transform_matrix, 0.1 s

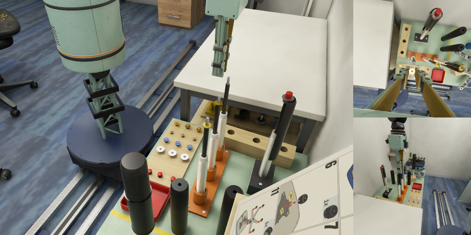R 232 -640 392, 0 1 -100, -78 -63 0, 21. Base. Camera -213 -1197 799, 36 67 -65, 88 -48 0
matrix: 0.627 -0.779 -0.002 0.232 -0.779 -0.627 0.005 -0.640 -0.005 -0.001 -1.000 0.392; gripper: 0.021
base: 0.000 0.000 0.000

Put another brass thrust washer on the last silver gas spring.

matrix: 0.627 -0.779 0.000 0.248 -0.779 -0.627 0.000 -0.662 0.000 0.000 -1.000 0.394; gripper: 0.013
